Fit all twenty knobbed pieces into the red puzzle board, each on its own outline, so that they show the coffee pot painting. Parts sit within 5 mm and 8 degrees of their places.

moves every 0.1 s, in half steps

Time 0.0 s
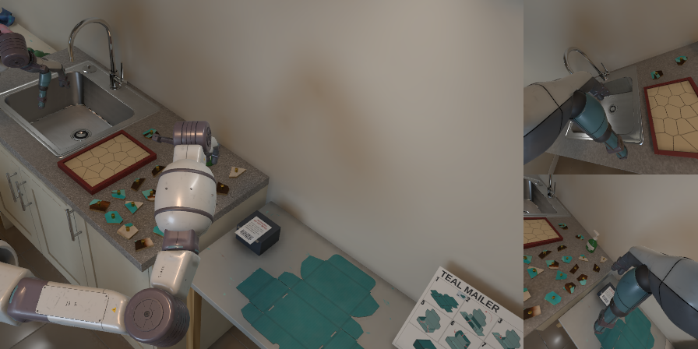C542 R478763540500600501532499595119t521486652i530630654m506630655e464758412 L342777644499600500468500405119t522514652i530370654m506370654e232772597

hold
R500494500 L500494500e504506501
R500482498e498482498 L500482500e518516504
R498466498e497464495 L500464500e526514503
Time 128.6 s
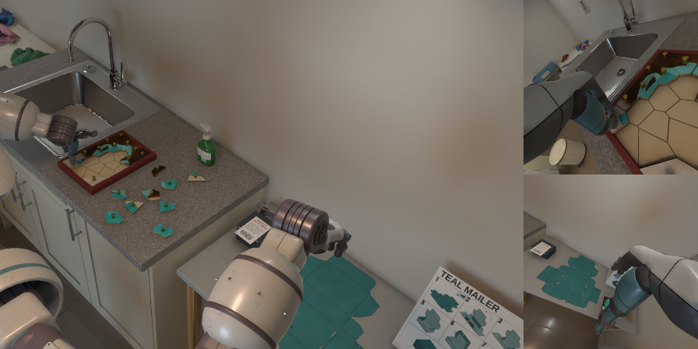C542 R548733437500600500572499569119t521486652i530630654m506630655e470718328 L355832625499600504540504409000t522458653i524430656m509446585e255751589

L498504500
L498504500
hold
hold
L500502500
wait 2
Lt500498500i500502499
Lt500501500i500501500
Li500499500
Lt500501500
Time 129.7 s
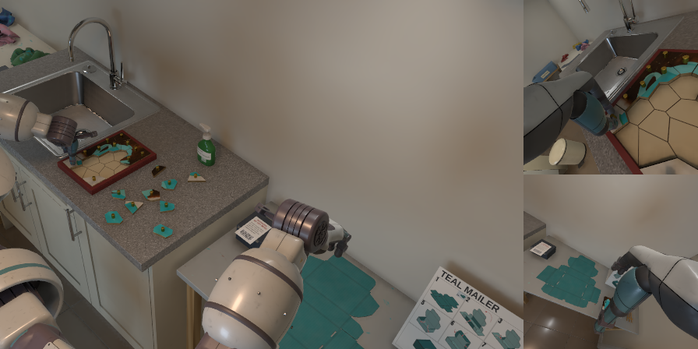C542 R548733437500600500572499569119t521486652i530630654m506630655e470718328 L355833625499600504540504409001t521459653i524429656m509446585e255751588

Lt500501500i500499500
L500500500t500502500i500498500
L500494500t500506500i499495500
L502486500t500511500i499490499m500500504
L513470499t500509500i499490499m500500503
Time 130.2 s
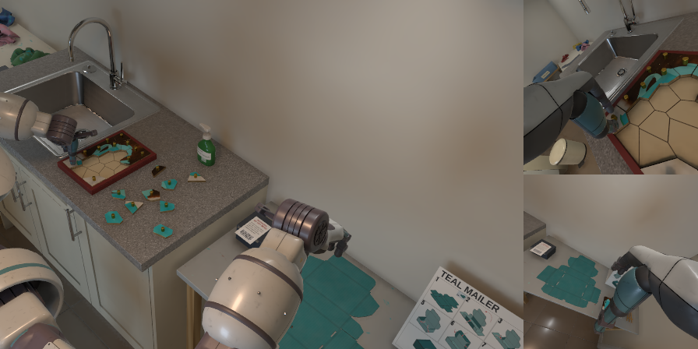C542 R548733437500600500572499569119t521486652i530630654m506630655e470718328 L355831625499600504540504409012t521467653i524422655m509446588e255751588

L530462494500502500500t500504500i499494499m500499504
L564470489500504500500t500499500m500500503e553474529
L593486484498506500500t500497500m500500503
L610496482498508500500m500500502
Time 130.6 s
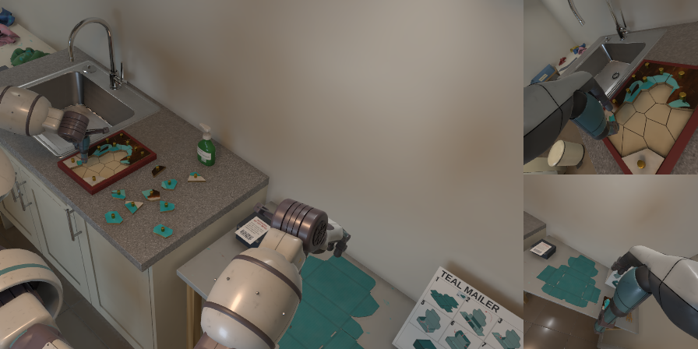C542 R547733437501600500572499569119t521486652i530630654m506630655e470718329 L369825622499600503537503407015t521467653i523418654m509446591e265747593

L612500480498508500500m500500502
L610500480500508500500e611480535
L608498481500506500500e612480529
L608500479498508498500e610486523
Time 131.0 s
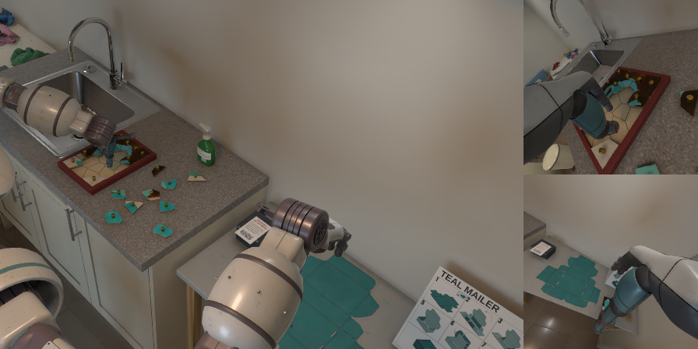C542 R548733437501600500572499569119t521486652i530630654m506630655e470717328 L393825618499600503533503405014t521466653i523418654m509446593e288743601

L608504479498508498500e605492517
L610500482498508498500e602496513
L612496482498508498500e605494507
L606502479498508500500e604496503
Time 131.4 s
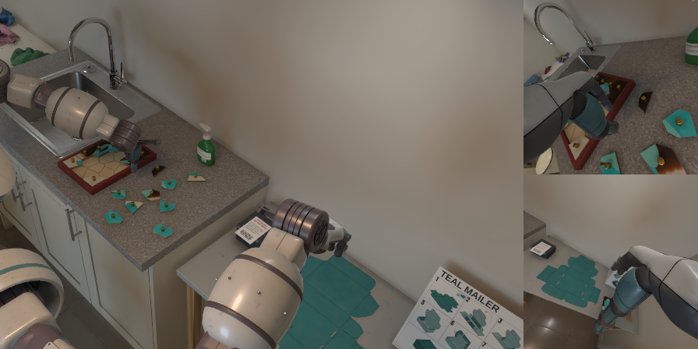C542 R548733437500600500572500569119t521486652i530630654m506630655e470717329 L416826614500600501527501404014t521466653i523418654m509446593e311742604

L608498479500508498500e600496498
L608500479500508498500e599498494
L604506481498506500500e600506490
L587518485498506500500e580512490
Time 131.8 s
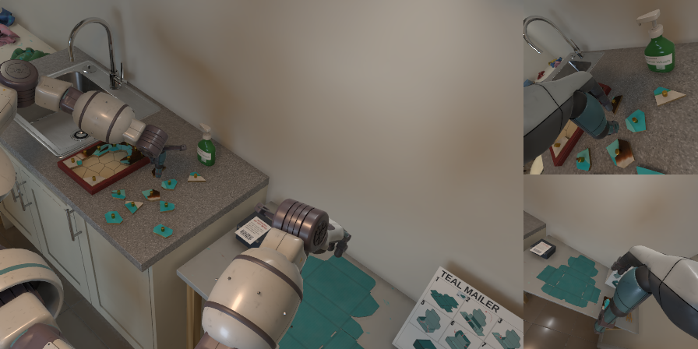C542 R548733437501600500572500569119t521486652i530630654m506630655e470717329 L438827609499600500522500403014t521466653i523418654m509446593e332741602

L568526489e561516490
L540528494500504498500e538516494
L517526497e517514497
L502518500e502508500
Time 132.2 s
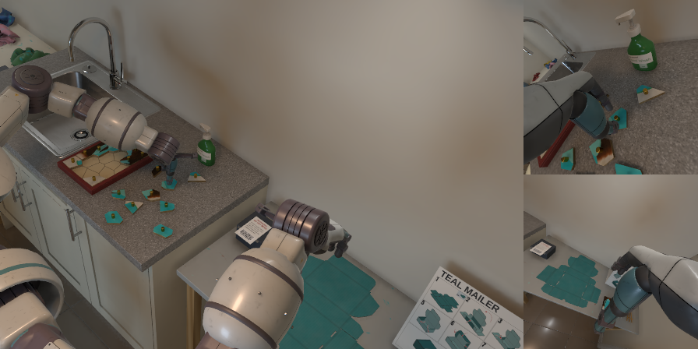C542 R548733437500600500572500569119t521486652i530630654m506630655e470717328 L445832608500600500520500402014t521466653i523418654m509446593e342745601

L500508500
hold
hold
hold
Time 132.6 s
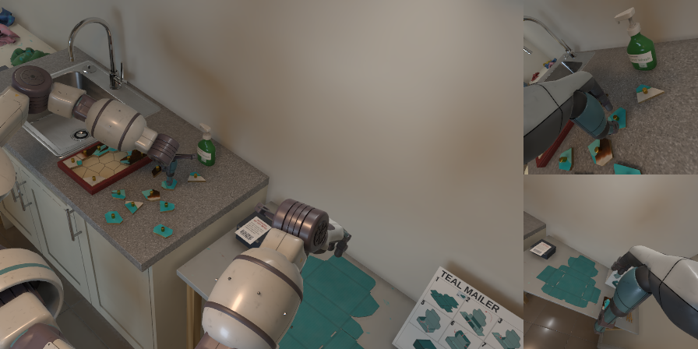C542 R548733437500600500572499569119t521486652i530630654m506630655e470718328 L445833608500600500520500402014t521466653i523418654m509446593e342745601

hold
hold
L500508502t500497500i500502500
L500516502t500496500i500503500
L500520502t500496500i500503500
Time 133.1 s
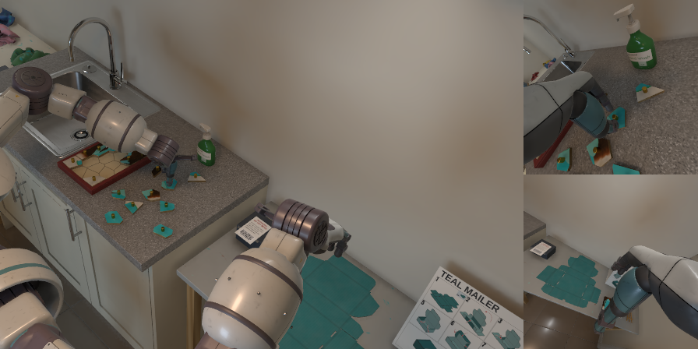C542 R548733437500600500572499569119t521486652i530630654m506630655e470718328 L445835608500600500520500402010t521463653i523420654m509446593e342746601

L500518502500498498500t500496500i500504500
L500514500t500496500
L500508500i501504500
L500504500t500496500i501504500
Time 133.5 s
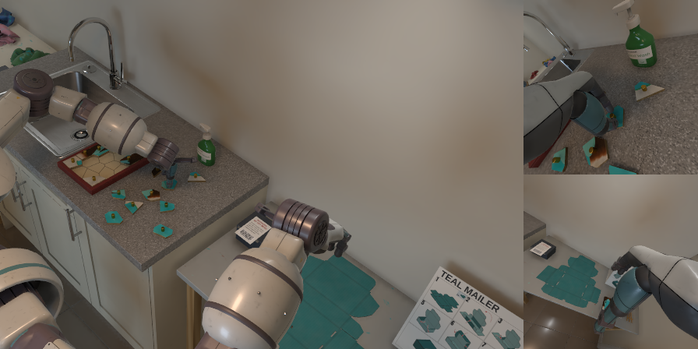C542 R548733437500600500572499569119t521486652i530630654m506630655e470718328 L445837608501600500521500402004t522459653i524424655m509446593e342748601

hold
Lt500496500i500504500
Lt500496500i500504500
Lt500501500i500504500
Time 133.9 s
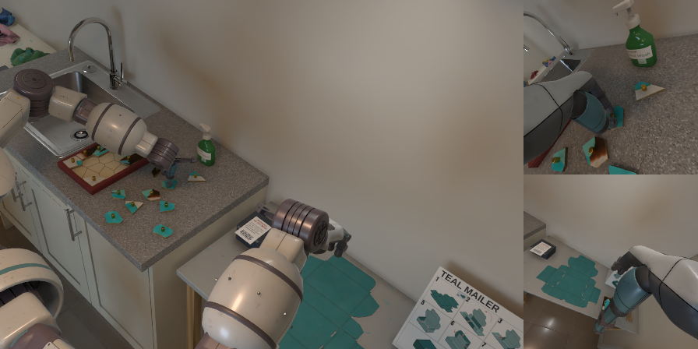C542 R548733437500600500572499569119t521486652i530630654m506630655e470718328 L445837608501600501521500402000t522456654i524427655m509446593e342748601

L500500500t500498499i500501499
L500494500t500496499i500502499m500500497
L500484500500502500500t500494499i500503499m500501496
L496462501500506500500t500496499e487476501
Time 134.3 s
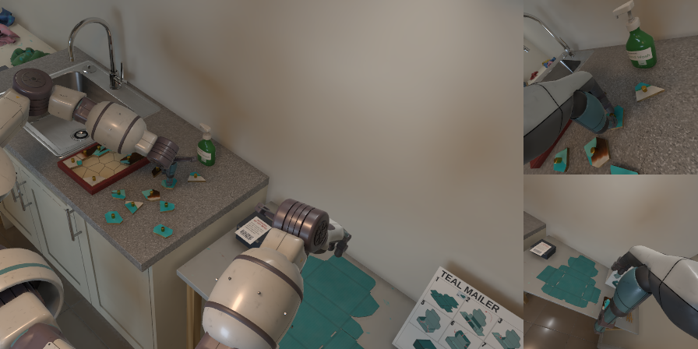C542 R548733437500600500572499569119t521486652i530630654m506630655e470718328 L445835608501600500520500402000t521455653i524427655m509446590e342747601

L491446506500514500500m500500496e471466504
L477444514500534500500e435462509
L463456521500554500500m500499497
L456474528500562500500
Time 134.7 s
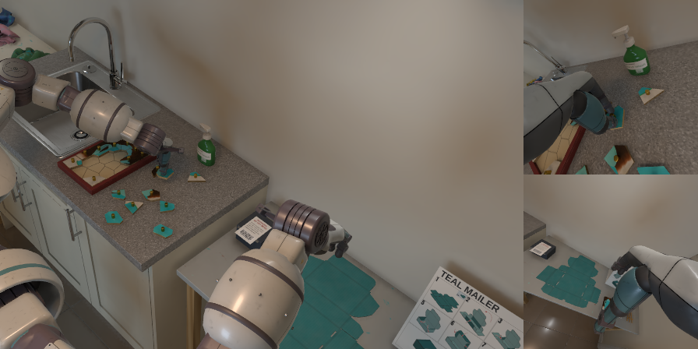C542 R548733436500600501572499569119t521486652i530630654m506630655e470718328 L440825612500600501492501400000t521456653i524427655m509446586e330740603

L453490529500566500500e384498507
L456500528498566500500e381500502
L457500528498566498500e386506497
L456502528498566498500e393508492
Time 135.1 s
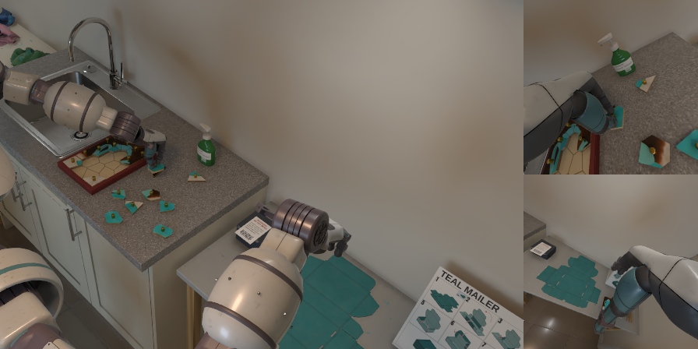C542 R548733437500600501572499569119t521486652i530630654m506630655e470718328 L431825618500600500447500415000t521456653i524427655m509445586e307740603

L454502527498566498500e404508488
L456498528498564498500
L458498526498562498500
L460504524498560500500e443498488
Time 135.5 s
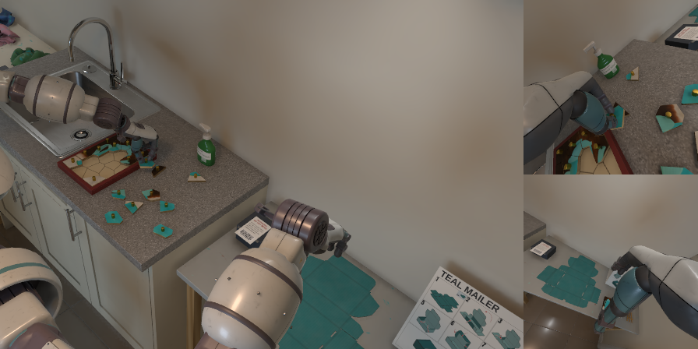C542 R547733437500600500572499569119t521486652i530630654m506630655e470717328 L422825623500600500415499447000t521456653i524427655m509445586e289742601

L464502525500556498500e459492490
L467500524500552498500
L468494524498550498500
L465504523498550502500e482540498
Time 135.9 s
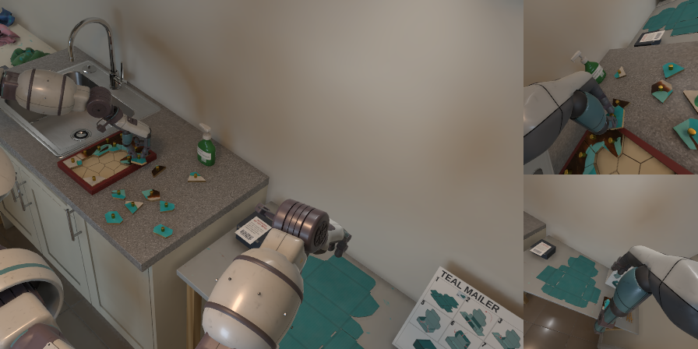C542 R548733436500600500572499569119t521486652i530630654m506630655e470717328 L415824627500600500401500483000t521456653i524427655m509445586e282742599

L464500525498552500500e482556498
L460502526498556500500e492558500
L460500526500560500500
L458504526500564502500
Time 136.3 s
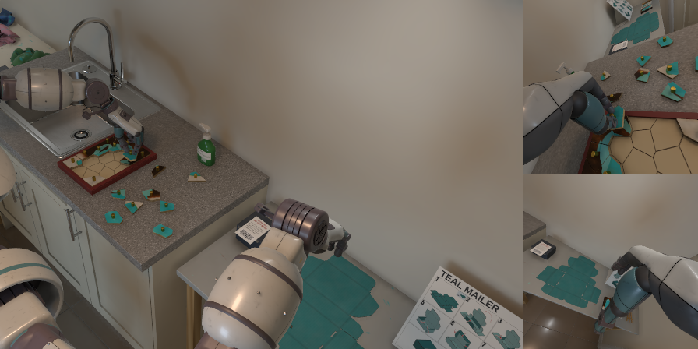C542 R547733437500600500572499569119t521486652i530630654m506630655e470718328 L407825633500600501403500525000t521456653i524427655m509445586e280752599

L458502526500566502500
L458502526498566502500
L462508525498560502500
L467512522500550502500e541506510
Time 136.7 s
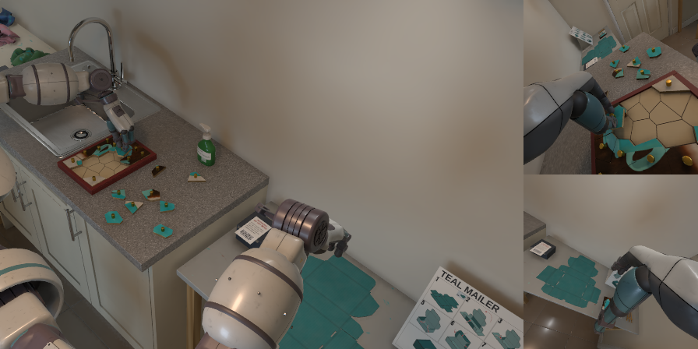C542 R548733437501600500572499569119t521486652i530630654m506630655e470718328 L398825638501600500423501564000t521456653i524427655m509445586e285756601

L477520514499538504500e535502507
L486522509499524504500
L493522503
L498512502502504502500
